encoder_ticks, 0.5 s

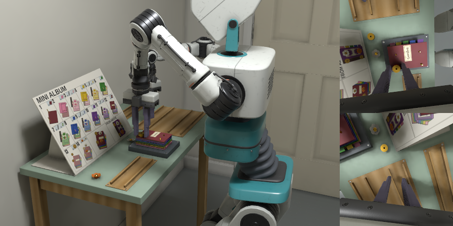R joints 88 47 -88 103 89 -91 1, 461 -217 46, 0 0 -100, 82 -57 0, 33. L joints 133 -2 -136 101 -42 48 151, 401 10 60, 0 0 -100, -100 7 0, 33. Torso joints 296. Base. Camera -188 1409 728, 30 -88 -36, -95 -32 0
3050,2582,1045,3222,3056,1016,2057,33,3556,2023,502,3196,1572,2598,3768,33,296,0,0,2048

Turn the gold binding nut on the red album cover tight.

3050,2582,1045,3221,3056,1016,2056,34,3555,2024,502,3195,1572,2598,3769,18,296,0,0,2048
